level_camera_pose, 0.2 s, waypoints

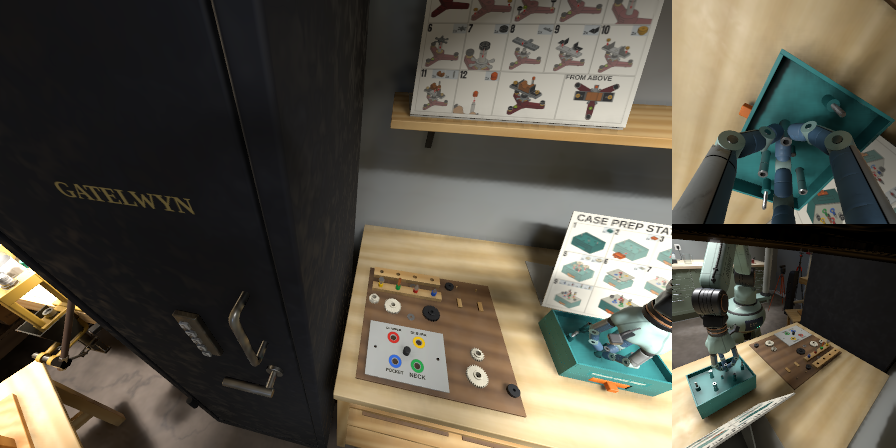R 643 617 259, 0 100 2, 24 -1 97, 6, tips 0 -9 146, 10 7 146, -10 5 146. Base. Camera 1567, 0 65 76, 100 0 0
R661654315500600502524499597006t500500500i500500500m500500500 B500500500

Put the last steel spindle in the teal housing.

R661654315500600502524499597004t500499500i501501500m499501500 B499500500
